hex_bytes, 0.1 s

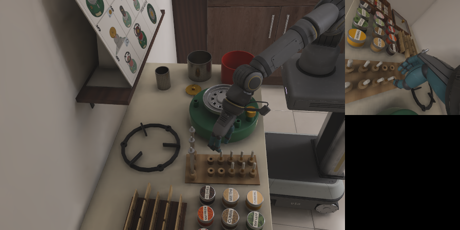R 92 676 522, 1 100 1, -76 1 -65, 25, tips 12 21 104, 20 58 105, 5 58 105. Base. Camera 775, -6 71 70, 100 9 0

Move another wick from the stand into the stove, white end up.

800800800800800800B0C800800800800800800800800800800800800
